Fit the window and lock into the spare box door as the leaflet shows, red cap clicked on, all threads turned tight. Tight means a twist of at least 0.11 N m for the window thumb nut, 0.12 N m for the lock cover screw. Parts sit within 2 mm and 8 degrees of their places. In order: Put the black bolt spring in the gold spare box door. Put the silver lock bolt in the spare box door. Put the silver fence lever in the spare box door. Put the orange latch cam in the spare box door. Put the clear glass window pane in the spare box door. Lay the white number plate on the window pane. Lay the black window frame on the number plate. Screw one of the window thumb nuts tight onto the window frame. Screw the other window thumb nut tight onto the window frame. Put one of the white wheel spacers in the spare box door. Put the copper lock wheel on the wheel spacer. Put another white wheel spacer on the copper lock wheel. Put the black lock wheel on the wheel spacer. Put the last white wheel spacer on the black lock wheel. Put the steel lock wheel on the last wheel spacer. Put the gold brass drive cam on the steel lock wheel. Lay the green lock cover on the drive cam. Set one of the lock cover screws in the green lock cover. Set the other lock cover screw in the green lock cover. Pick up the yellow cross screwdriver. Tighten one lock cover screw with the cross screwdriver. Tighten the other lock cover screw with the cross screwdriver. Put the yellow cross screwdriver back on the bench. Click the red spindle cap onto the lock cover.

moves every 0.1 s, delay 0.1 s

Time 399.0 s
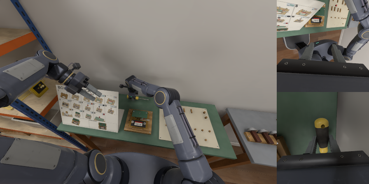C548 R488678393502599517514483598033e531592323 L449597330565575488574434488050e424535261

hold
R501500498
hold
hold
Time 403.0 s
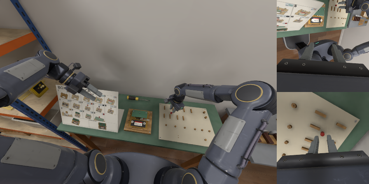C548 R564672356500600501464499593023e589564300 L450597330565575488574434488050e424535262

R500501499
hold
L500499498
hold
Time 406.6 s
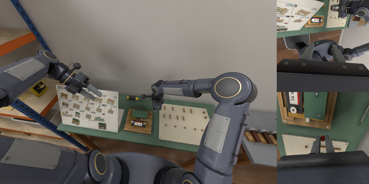C548 R522661351501600500498500600013e565557305 L450597330565575488574434488050e424535262

R452500493500512500500
R459500493500510500500
R474502495500507500500
R486504497
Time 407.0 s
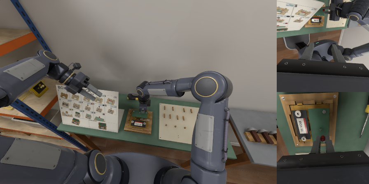C548 R505661349501600500512500599013e554558307 L450597330565575488574434488050e424535262

R496504499500501501500
R500501499
hold
hold
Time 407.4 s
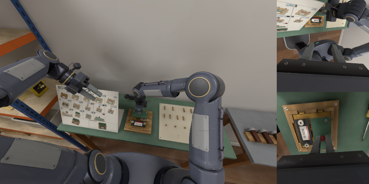C548 R501662348500600500515500599013e552559308 L450597330565575488574434488050e424535262

hold
hold
hold
R502499499
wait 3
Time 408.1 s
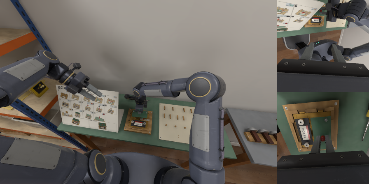C548 R502662348500600500515500599013e552559308 L450597330565575488574434488050e424535262

R501500499
R501501500
hold
R500501500
R500502499
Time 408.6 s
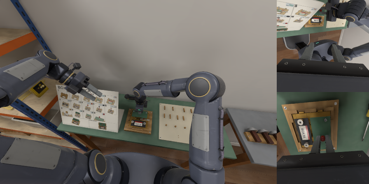C548 R502663349500600500515500599013e552559308 L450597330565575488574434488050e424535262

hold
R500501499
R501500499
hold
R502500499
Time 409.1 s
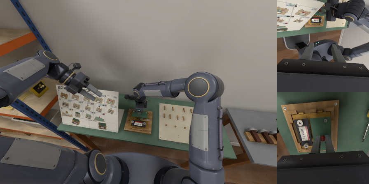C548 R502664349500600500515500599013e551559309 L450597330565575488574434488050e424535262

R501501499501500500500
R501502499
R501504499
R501505499
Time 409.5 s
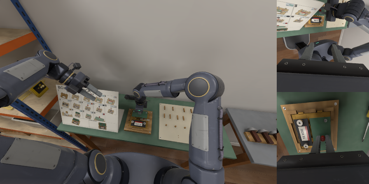C548 R502664349500600500515500599013e551559309 L450597330565575488574434488050e424535262

R501504499
hold
hold
R501500499500500500510
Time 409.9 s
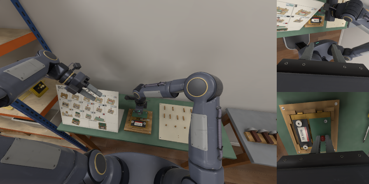C548 R502665349500600500515500599013e551560309 L450597330565575488574434488050e424535262

R501500499500500500506
hold
hold
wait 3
R501496499
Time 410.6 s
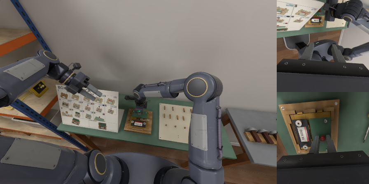C548 R502666349500600500515500599019e551560309 L450597330565575488574434488050e424535262

R501493499
R501491499
R500491498
hold
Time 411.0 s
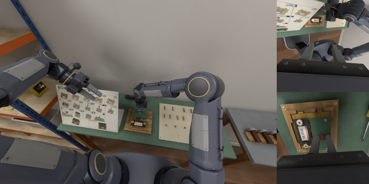C548 R502663349500600500515500599019e552559308 L450597330565575488574434488050e424535262

R500497499
hold
R501499499500500500481
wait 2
R501500499
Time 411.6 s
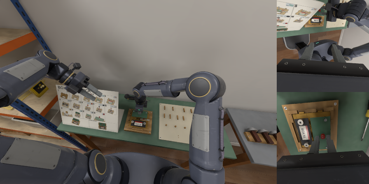C548 R502662349500600500515500599012e552558308 L450597330565575488574434488050e424535262

hold
hold
R501500499
R501501499
R501503499
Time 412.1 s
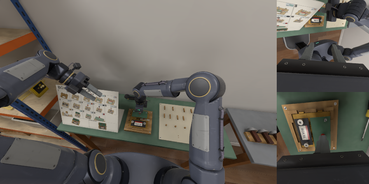C548 R502662349500600500515500599000e552559308 L450597330565575488574434488050e424535262

R501503499
R500503499
R500504499
R501505499
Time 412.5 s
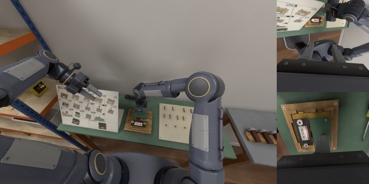C548 R502663349500600500515500599000e551559308 L450597330565575488574434488050e424535262

R501506499
R501508499
R501509499
R501510499
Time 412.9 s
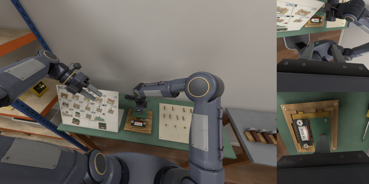C547 R502664349500600501515499599000e551559309 L450597331565575488574434488050e424535262

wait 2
R501503499
R501496499499500500540
R501484499500500500540
R501472498500500500540
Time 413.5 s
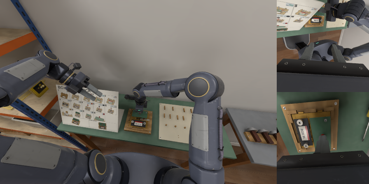C548 R502663349500600500515500599000e551559308 L450597330565575488574434488050e424535262

R505464496501500500540
R510463496500500500540
R518463493500500500540
R522466492500500500531
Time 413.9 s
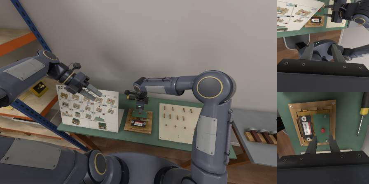C548 R504649348500600500515500599046e557552301 L450597330565575488574434488050e424535262

R520474492
R514483494
R507492496
hold
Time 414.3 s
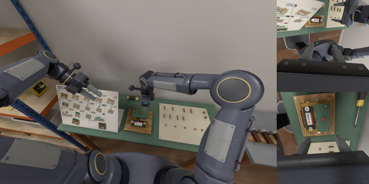C548 R511640346500600500515500599070e561548295 L450597330565575488574434488050e424535262

hold
hold
hold
R501499499
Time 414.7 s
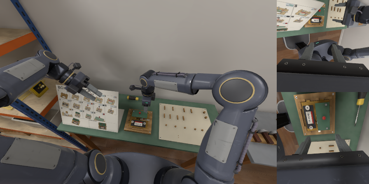C548 R511639345500600500515500599070e562548295 L450597330565575488574434488050e424535262

hold
hold
hold
hold
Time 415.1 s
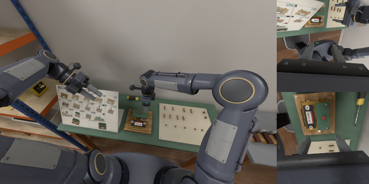C548 R511639345500600500515500599070e562548295 L450597330565575488574434488050e424535262

done
